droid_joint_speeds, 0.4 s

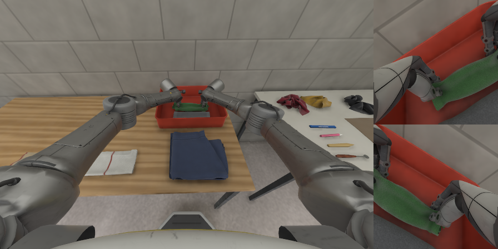R joints 66 22 -68 46 56 -45 45, 865 -119 38, -5 14 -99, 100 5 -5, 7, tips 15 31 134, 25 53 136, 8 56 138, -12 54 132. L joints 73 17 -83 42 64 -41 53, 865 61 39, -5 -13 -99, -100 3 5, 6, tips 16 -33 135, 26 -54 136, 5 -55 137, -11 -54 132. Torso joints 746. Base. Head 0 49. Camera 135 0 642, 66 0 -75, 0 -100 0

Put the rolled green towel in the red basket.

[-0.02, 0.08, 0.02, 0.18, 0.04, -0.15, 0.02, 1.00, 0.000, 0.000, 0.000, 0.000, 0.000, 0.000, 0.000, 0.000, 0.000, 0.000, 0.000, 0.000, 0.00, 0.10, 0.00, 0.21, 0.03, -0.11, 0.03, 1.00, 0.000, 0.000, 0.000, 0.000, 0.000, 0.000, 0.000, 0.000, 0.000, 0.000, 0.000, 0.000, 0.000, 0.000, 0.000, 0.000, 0.00, 0.00]
